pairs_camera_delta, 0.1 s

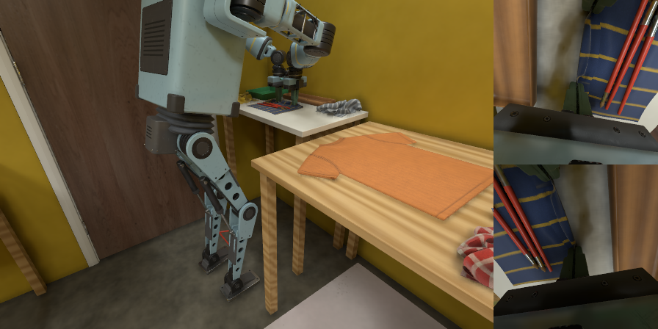R 241 -311 1290, 6 89 45, 85 -28 45, 2. L 173 -351 1381, 5 89 44, -85 27 -44, 2. Base. Camera 1127, -6 -89 -44

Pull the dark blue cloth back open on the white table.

R: position x=+0 y=+0 z=+0 rotation rx=-0.2 ry=+0.0 rz=+0.2 grip=+1 | L: position x=+0 y=+0 z=+0 grip=+2 | base forward=+0 left=+0 turn_left=+0.0
